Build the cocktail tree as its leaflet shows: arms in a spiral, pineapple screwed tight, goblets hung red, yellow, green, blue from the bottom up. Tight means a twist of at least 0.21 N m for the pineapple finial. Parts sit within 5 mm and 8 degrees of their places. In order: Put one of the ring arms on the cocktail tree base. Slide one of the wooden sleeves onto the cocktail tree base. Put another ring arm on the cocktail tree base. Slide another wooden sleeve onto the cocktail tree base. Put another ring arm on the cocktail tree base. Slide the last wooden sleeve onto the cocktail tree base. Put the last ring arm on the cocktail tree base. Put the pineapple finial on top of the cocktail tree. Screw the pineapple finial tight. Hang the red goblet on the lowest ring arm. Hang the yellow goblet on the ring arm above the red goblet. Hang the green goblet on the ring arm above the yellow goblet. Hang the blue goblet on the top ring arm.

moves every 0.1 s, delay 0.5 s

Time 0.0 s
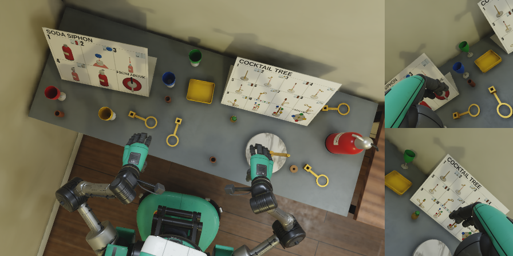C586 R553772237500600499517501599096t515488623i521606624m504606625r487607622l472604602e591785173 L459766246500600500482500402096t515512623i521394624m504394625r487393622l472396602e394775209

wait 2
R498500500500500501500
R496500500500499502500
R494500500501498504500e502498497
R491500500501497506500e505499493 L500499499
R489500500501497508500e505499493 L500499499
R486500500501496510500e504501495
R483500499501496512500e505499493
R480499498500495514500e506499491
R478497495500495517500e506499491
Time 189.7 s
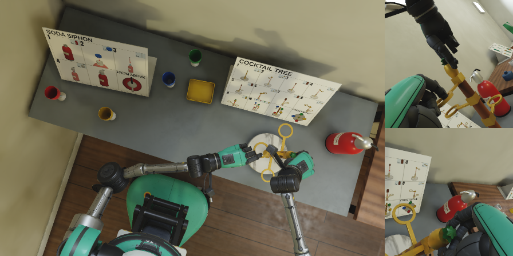C586 R588764241500600500588500547009t518535622i521569626m505549618r490543556l478541551e580725145 L556781243569571516431571484040t515491624i515415625m507456574r490460566l479461559e426789223

Li501503501
Rt505512496
Rt504511496i499485496
Li500503500
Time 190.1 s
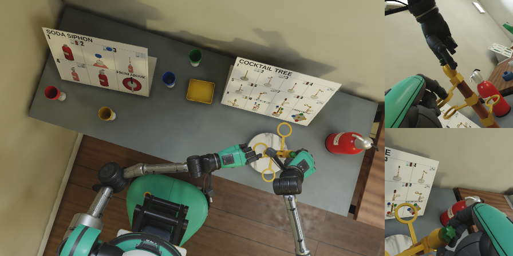C586 R588764241500600500584500554013t518533623i521569626m506554621r490543556l478541551e581726143 L555781242569571516431571484040t515491624i515415625m507456574r490460566l479461559e426790222

hold
Rt504511497i499486496m500501501
R499499501500500500500t503510497 Li500502500
hold
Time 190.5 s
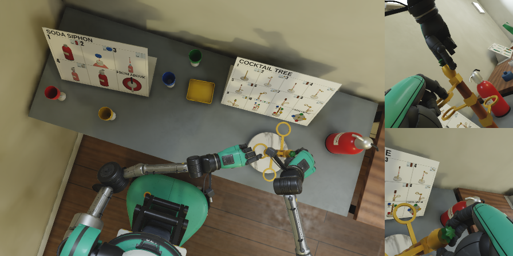C586 R588764242500600500584500554014t518533623i523568626m506556622r490543556l478541551e580726144 L555781242569571515431571484040t515491624i516416626m507456574r490460566l479461559e425790222

Li499502500
R496499501
Li500501499
R495499501t501505499i500493499
R494499502t500499500i500499500 L499499502
R493500503i500501500m500501500 Li500499500
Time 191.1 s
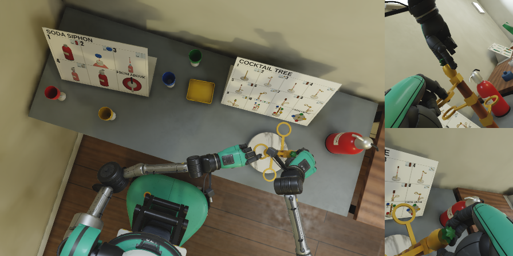C586 R589764241500600500585500553015t517533623i522568626m506557623r490543556l478541551e581726143 L555781242569571515431571484039t515491624i515417626m507456574r490460566l479461559e425790222

Rt501498500i500501499m500502500 L499499502
Rt501500500i500497499m500501500
Rt500499500i500497499m500501500 L499500502i500499500
Rt500493501i501502500m500510501r500499502l500499501
Rt499486501i501508500m500521502r500499504l500499503
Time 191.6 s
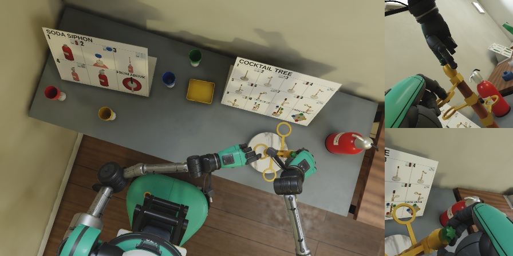C586 R588764242500600500585500553017t516532623i522572626m506557623r490543556l478541551e580726144 L556781243569571515431571485039t515491624i515418625m507456574r490460566l479461559e426790223

Rt498484501i502511499m501527502l501498506
R497499502t498488500i502510499m501525501r500499506
R499500501499499500500i501504499m500509500l500499503
Ri500497500m500497500r500499505l500500502
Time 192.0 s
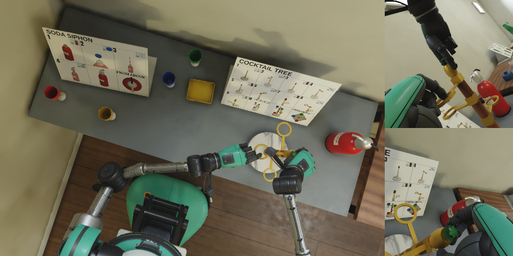C586 R588764242500600500585500553022t517530624i522575626m506560623r490542556l478541551e580726144 L556781243569571516431571485040t515491624i515416625m507456574r490460566l479461559e426789223

Ri500494500m500493501r500500502l500500502
R500499499r500500502
Rl500500502
Rr500500501
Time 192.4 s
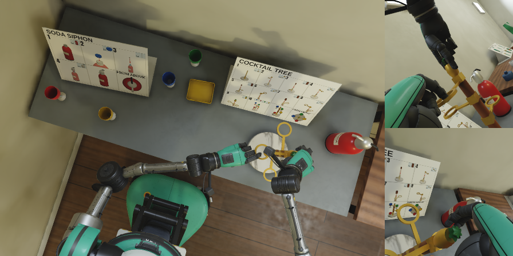C586 R587764242500600500584500554057t515515624i524586625m506588624r490541563l479539557e580726144 L555781243569571516431571484040t515491624i515416625m507456574r490460566l479461559e425789223

hold
hold
Rl501500500
hold
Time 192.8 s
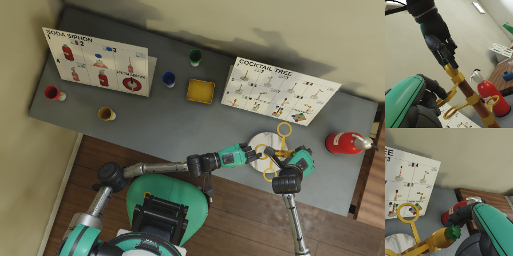C586 R587764242500600499584500554052t515514624i524581625m506581625r490540565l478539559e580726144 L555781243569571515431571485040t515491624i515416625m507456574r490460566l479461559e426789223

hold
L500499499
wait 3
R501488501t500497500i500503500m500503500 L501500503
R501475502 L502500506
R499461502501499500500t500497500 L504500509
R494454499501498501500 L504500511500501500500
R480458491504494503500e498491491 L503500510
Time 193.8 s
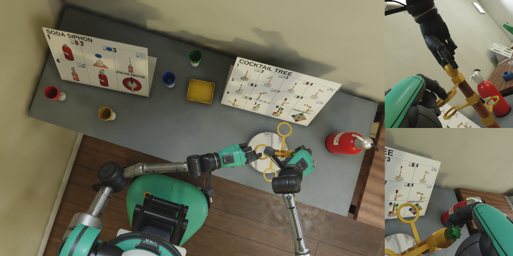C586 R587764242500600499584500554052t515514624i524581625m506581625r490540566l479539559e580726144 L555781243569571515431571485040t515491624i515416625m507456574r490460566l479461559e426790223

R465470482506490504500e502497480 L501500508
R457483475507487505500 L501499504
R455492474507486506500 L501499503
R462497478506488506500
